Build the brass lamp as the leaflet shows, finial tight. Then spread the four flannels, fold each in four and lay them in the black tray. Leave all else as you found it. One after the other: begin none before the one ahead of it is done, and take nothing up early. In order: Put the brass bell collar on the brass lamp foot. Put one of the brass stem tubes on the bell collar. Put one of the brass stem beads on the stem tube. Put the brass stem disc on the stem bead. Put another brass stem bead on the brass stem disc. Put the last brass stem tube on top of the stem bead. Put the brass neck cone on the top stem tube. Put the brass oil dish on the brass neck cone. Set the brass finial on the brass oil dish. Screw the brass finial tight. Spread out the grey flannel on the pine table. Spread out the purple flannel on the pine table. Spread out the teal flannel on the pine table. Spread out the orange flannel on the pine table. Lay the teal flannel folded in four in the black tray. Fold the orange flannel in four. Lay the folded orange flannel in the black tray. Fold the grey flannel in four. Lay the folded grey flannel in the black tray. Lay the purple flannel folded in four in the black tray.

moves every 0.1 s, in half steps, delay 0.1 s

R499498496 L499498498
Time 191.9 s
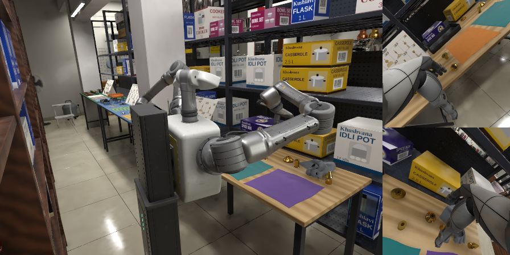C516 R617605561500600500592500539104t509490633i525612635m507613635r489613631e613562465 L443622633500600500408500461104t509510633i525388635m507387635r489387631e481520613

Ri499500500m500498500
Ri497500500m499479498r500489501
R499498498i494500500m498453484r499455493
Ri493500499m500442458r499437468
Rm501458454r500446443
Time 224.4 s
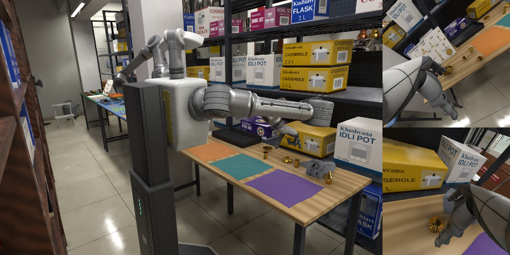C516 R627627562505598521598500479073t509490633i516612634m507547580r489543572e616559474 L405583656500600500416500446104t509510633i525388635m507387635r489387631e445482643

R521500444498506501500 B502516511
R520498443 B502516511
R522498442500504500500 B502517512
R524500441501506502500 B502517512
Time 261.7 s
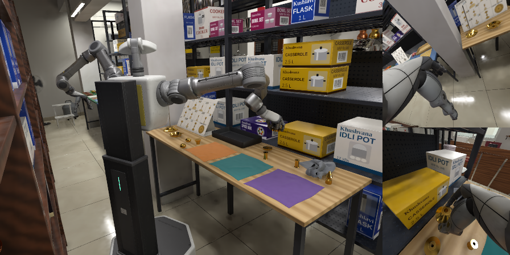C516 R619610600526589538580502440030t513520634i516583635m507548568r489547560e567524522 L297583684500600500445500416104t509510633i525388635m507387635r489387631e339481689

R453458544500476500500t500520496
R455458544500478500500t500520496
R455458544500478500500t499520496
R454458546501476502500t499520496
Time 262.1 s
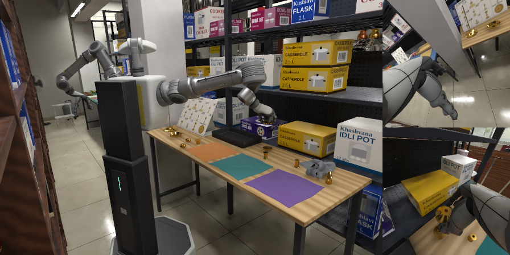C516 R609601610520589541589501455030t513520634i516583635m507548568r489547560e566522522 L297583684500600500445500416104t509510633i525388635m507387635r489387631e339481689

R453460544501476502500t499520496
R453460544502478499500t499520496
R453464544502478499500t499520496
R452466547500478500500t499520496
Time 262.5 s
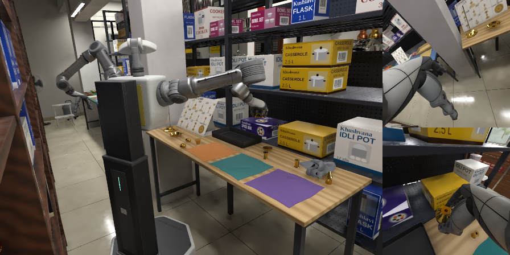C516 R598593621512589545596501471030t513519634i516583635m507548568r489547560e567521524 L297583684500600500445500416104t509510633i525388635m507387635r489387631e339481689

R449468546501478502500t499520496
R447472547501480502500t499520496
R449474546502480499500t499520496
R447478547502480499500t499520496e512504530
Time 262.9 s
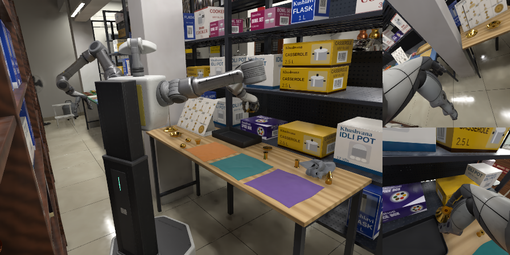C516 R587588632505589546599502486030t513519634i516583635m507548568r489547560e569523528 L297583684500600500445500416104t509510633i525388635m507387635r489387631e339481689

R446478547500480500500t499520496e513504538
R444480548501480502500t499520496e514510540
R446480547501480502500t499520496e513510538
R447480547500480500500t499520496e514508540
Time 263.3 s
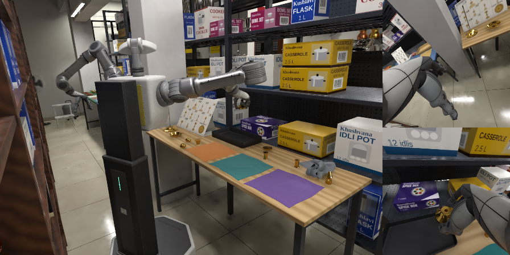C516 R575584643498589546600502501030t513519634i516583635m507548568r489547560e572524536 L297583684500600500445500416104t509510633i525388635m507387635r489387631e339482689

R445480545500480500500t499520496
R444480548502480499500t499520496
R446480547502480499500t499520496
R446480547501480502500t499520496
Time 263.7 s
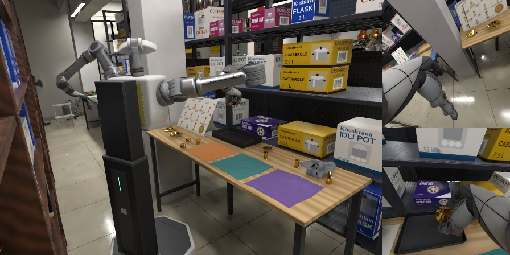C516 R562580654491589545599501516030t513519634i516583635m507548568r489547560e574526547 L296583684500600500445500416104t509510633i525388635m507387635r489387631e339482689

R446480547501480502500t499520496
R446480547502480499500t499520496
R445482545500480500500t499520496
R445484545500482500500t499520496
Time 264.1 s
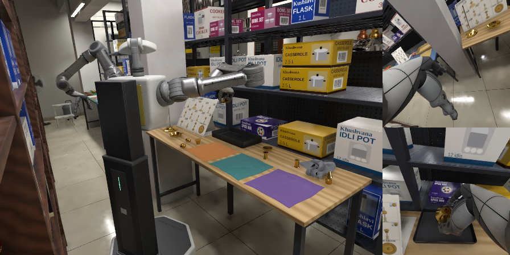C516 R550577665484589543595502531030t513519634i516583635m507548568r489547560e576528559 L296583684500600500445500416104t509510633i525388635m507387635r489387631e339482689

R444488548503482501500t499520496
R444490548503482501500t499520496e495502564
R443490546500484500500t499520496e495502564
R443490546500484500500t499520496e492508568
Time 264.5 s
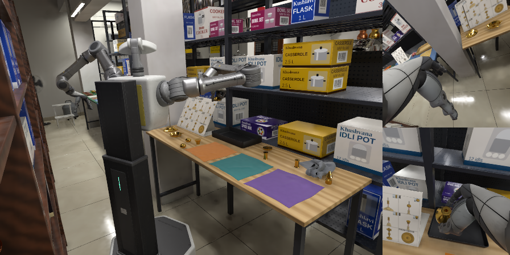C516 R537575676479589541590502543030t513520634i516583635m507548568r489547560e575529573 L296583684500600500445500416104t509510633i525388635m507387635r489387631e339482689

R443494546502484499500t499520496e490510566
R443496546503484501500t499520496
R442496544501484502500t499520496
R445494545500484500500t499520496
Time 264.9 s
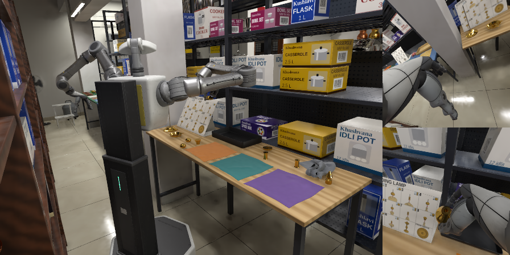C516 R524575687474589538584502554030t513520634i516583635m507548568r489547560e572531587 L296583684500600500445500416104t509510633i525388635m507387635r489387631e339482689

R443496546500484500500t499520496
R443494546503484501500t498520496
R443494546503484501500t498520496
R444494544502484499500t498520496
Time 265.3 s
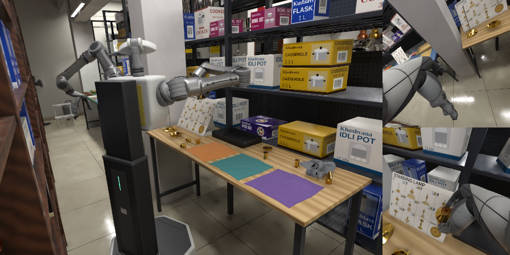C516 R511574698469589534577502564030t513519634i516583635m507548568r489547560e568533601 L296583684500600500445500416104t509510633i525388635m507387635r489387631e339482689

R442494544502484499500t498520496
R443494546500484500500t498520496
R445496545501486502500t498520496
R443496546503486501500t498520496
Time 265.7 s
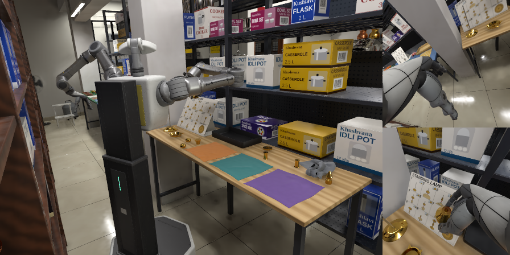C516 R498574709465589530569503572030t513519634i516583635m507548568r489547560e561534614 L296583684500600500445500416104t509510633i525388635m507387635r489387631e339482689

R442494544502486499500t498520496
R442494544502486499500t498520496
R442496544503486501500t498520496
R442496542501486502500t498520496
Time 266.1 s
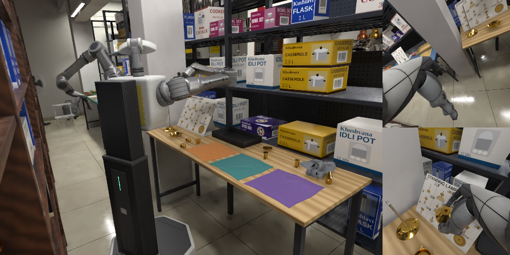C516 R485574719462589526561502580030t513519634i516583635m507548568r489547560e552535625 L296583684500600500445500416104t509510633i525388635m507387635r489387631e339482689

R442496542501486502500t498520496
R442498542502486499500t498520496
R440498543502486499500t498520496
R440496543503488501500t498520496
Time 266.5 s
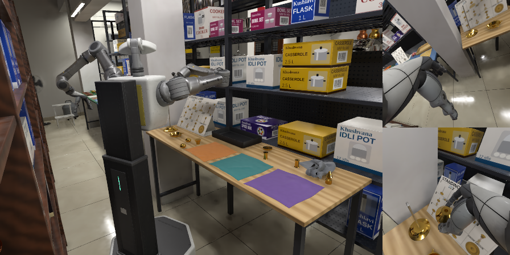C516 R472574730460589521551503586030t513519634i516583635m507548568r489547560e542536635 L296583684500600500445500416104t509510633i525388635m507387635r489387631e339481689

R442498542503488501500t498521496
R442498542502488499500t498520496
R443496540502488499500t498520496
R454496531503490501500t498520496
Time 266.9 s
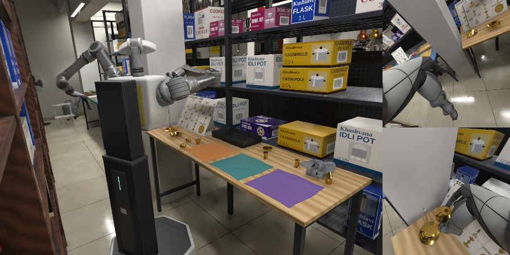C516 R458575740458589517543503590030t513519634i516583635m507548568r489547560e529536644 L296583684500600500445500416104t509510633i525388635m507387635r489387631e339481689

R468496521503492501500t498521496
R487496510t498521496
Rt498520496
R502494495t498520496
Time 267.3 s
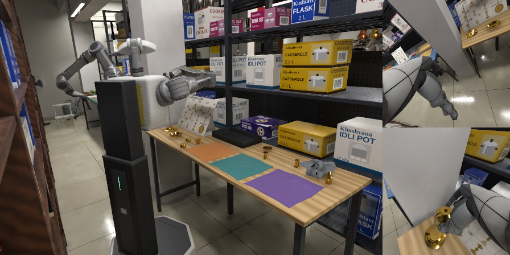C516 R454575743457589517540502592030t513520634i516583635m507548568r489547560e525537647 L296583684500600500445500416104t509510633i525388635m507387635r489387631e339481689

Rt498520496
Rt498520496
Rt498520496i503480497
Rt498520495
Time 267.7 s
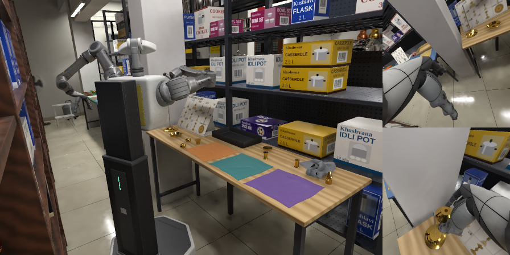C516 R454575743457589517540502592030t513520634i517583635m507548568r489547560e525537647 L296583684500600500445500416104t509510633i525388635m507387635r489387631e339481689

R502496495t497520495
Rt497520495
Rt497520496i501480496
Rt498520496
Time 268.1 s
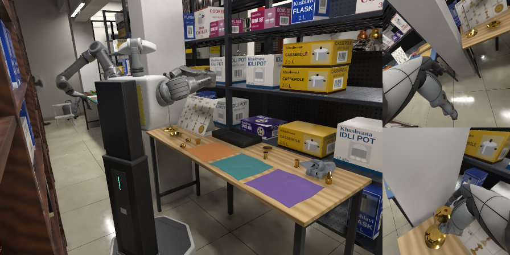C516 R454575743457589517540502592030t514520634i518583636m507548568r489547560e525537646 L296583684500600500445500416104t509510633i525388635m507387635r489387631e339481689

Rt498520496
R499496498t498520496
R494498500t498520496
R487502505t498520496
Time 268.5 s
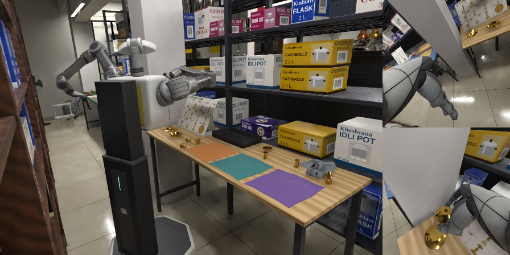C516 R453575744457589517540502592030t514520634i517583636m507548568r489547560e525537647 L296583684500600500445500416104t509510633i525388635m507387635r489387631e339481689

R480506510t498520496
R477508513501500502500t498520496
R478508515t498520496
R481506512t498520496
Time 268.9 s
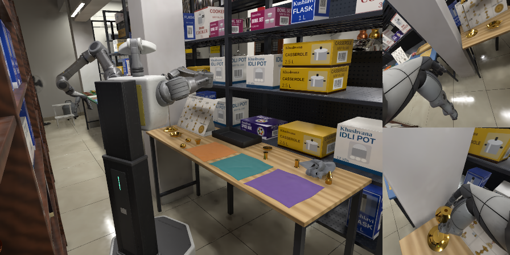C516 R448578747456588516540502592030t514519634i517583636m507548568r489547560e519539649 L296583684500600500445500416104t509510633i525388635m507387635r489387631e339481689

R486502508t498520496
R490500502t498520496
R497498499t498520496
Rt498520496
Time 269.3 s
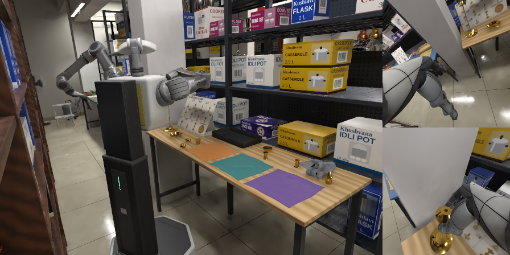C516 R446579749456588517540502592030t514519634i517583636m507548568r489547560e516539651 L296583684500600500445500416104t509510633i525388635m507387635r489387631e339481689

Rt498520496
Rt498520496
Rt498520496
R500498496t498520496
R500500496t499520496
R500502496t499520496
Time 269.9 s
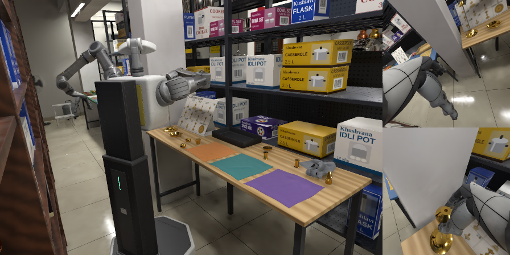C516 R446579749456588517540502592030t514520634i517583636m507548568r489547560e516539651 L296583684500600500445500416104t509510633i525388635m507387635r489387631e339481689

R500504496t499520496
R500504496501500502500t499520496
R500502496t499520496
R501500497t499520496
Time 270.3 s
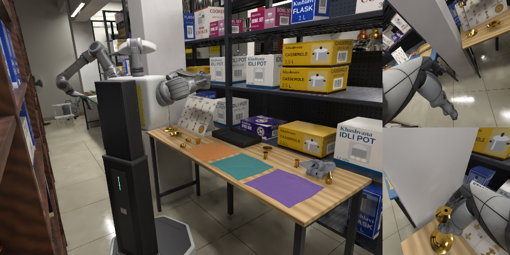C516 R446581749456588517540502592030t514520634i517583636m507548568r489547560e517540651 L296583684500600500445500416104t509510633i525388635m507387635r489387631e339481689

Rt499520496
Rt499520496
R500496496t499520496
Rt499520496
Rt499520496
R500500496t499520496
R500508496t499520496
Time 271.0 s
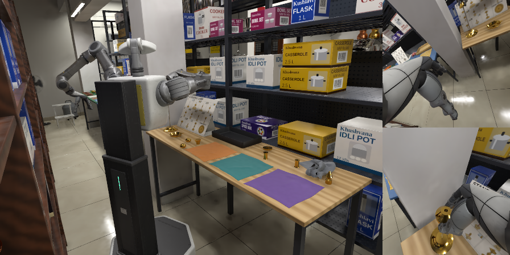C516 R446582749456588517540502592030t514520634i517583636m507548568r489547560e517541651 L296583684500600500445500416104t509510633i525388635m507387635r489387631e339481689

R500518496t499520496
R502528495t499520496
R502534495t499520496
R501534497t499520496e494530500
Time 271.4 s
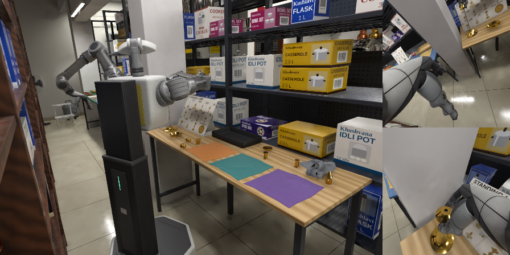C516 R446587749456588517540502592030t514520634i517583636m507548568r489547560e517544650 L296583684500600500445500416104t509510633i525388635m507387635r489387631e339481689

R501534497502502499500t499520496
R502536495t499520496
R500530496t499520496
R500522496t499520496
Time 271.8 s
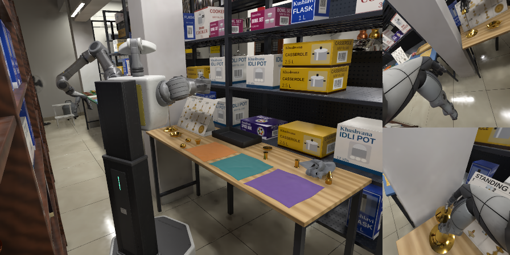C516 R446596749456588518540502591030t514519634i517583636m507548568r489547560e516550650 L296583684500600500445500416104t509510633i525388635m507387635r489387631e339481689

R500512496t499520496
Rt499520496
Rt499520496
Rt499520496
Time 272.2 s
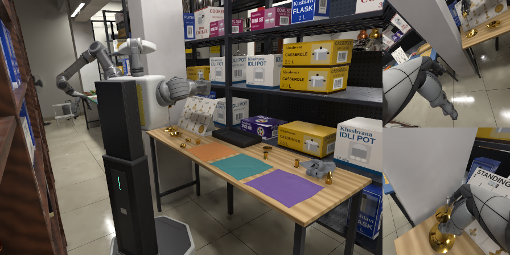C516 R446599749456588518540502591030t514520634i517583636m507548568r489547560e516551650 L296583684500600500445500416104t509510633i525388635m507387635r489387631e339481689

Rt499520496
R502502495t499520496
R502512495t499520496
R501526497t499520496
R501540497t499520496
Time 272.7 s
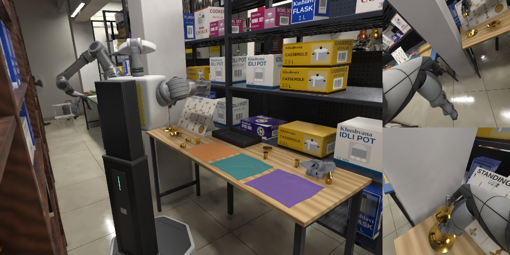C516 R446601749456588518540502591030t514520634i517583636m507548568r489547560e516553650 L296583684500600500445500416104t509510633i525388635m507387635r489387631e339481689

R500548496t499520496
R500550496t499520496
R500548496t499520496
R502548495t500520496
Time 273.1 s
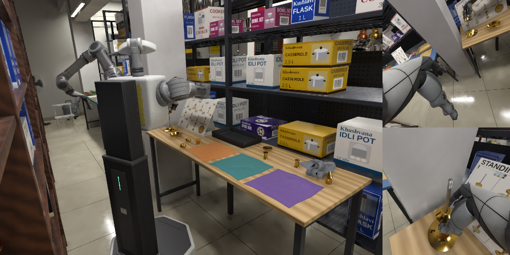C516 R446613749456588518540502591030t514520634i517583636m507548568r489547560e514559650 L296583684500600500445500416104t509510633i525388635m507387635r489387631e339481689

R500548496t500520496
R501548497t500520496
R503548497t500520496
R502550495t500520496
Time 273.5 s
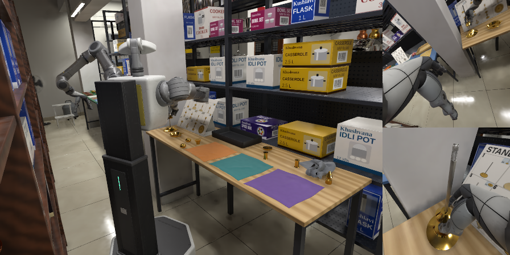C516 R446624749456588518540502591030t514520634i517583636m507548568r489547560e512565649 L296583684500600500445500416104t509510633i525388635m507387635r489387631e339481689

R500548496t500520496e481538495
R500548496t500520496e479538495
R500542496t500520496
R501532497t500520496
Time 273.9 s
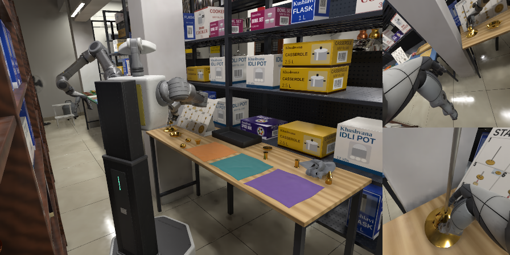C516 R446636749456588518540502592030t514520634i517583636m507548568r489547560e509572648 L296583684500600500445500416104t509510633i525388635m507387635r489387631e339481689

R501518497t500520496
Rt500520496
Rt500520496
R500496496t500520496
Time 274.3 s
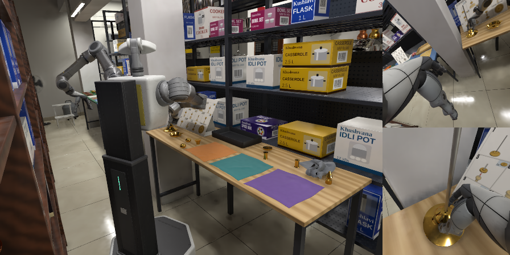C516 R446640749456588518540501591030t514520634i517583636m507548568r489547560e508574647 L296583684500600500445500416104t509510633i525388635m507387635r489387631e339481689

Rt500520496
R500498496t500520496
R500500496t500520496
R500502494t500520496
Rt500520496
R499502496t500520496
Rt500520496
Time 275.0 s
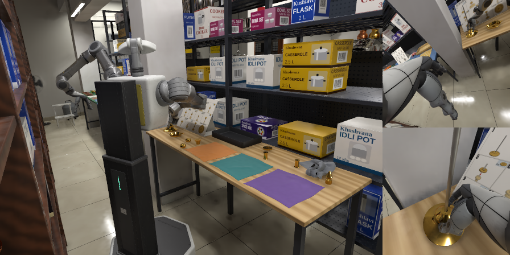C516 R446640749456588518540501591030t514520634i518584636m507548568r489547560e508574647 L296583684500600500445500416104t509510633i525388635m507387635r489387631e339481689

Rt500520496
Rt500510499i500489499
Rt500499500i500499500
Ri500501500
R500502496
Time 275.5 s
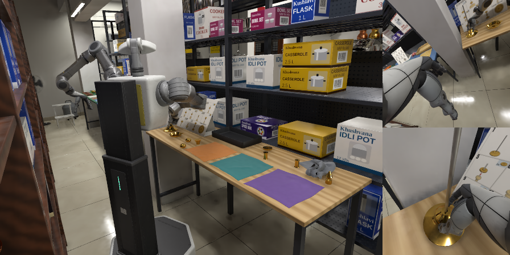C516 R446640749456588518540501591032t513518634i517585636m507548568r489547560e508574647 L296583684500600500445500416104t509510633i525388635m507387635r489387631e339481689

Rt500499500i500501500
Ri500501500
Rt499495500i500505500m500500501
Rt498490500i499509500m500499506r500498505
Rt498486499i499513499m500498508
Rt499491500i499507500m500498508r500499506
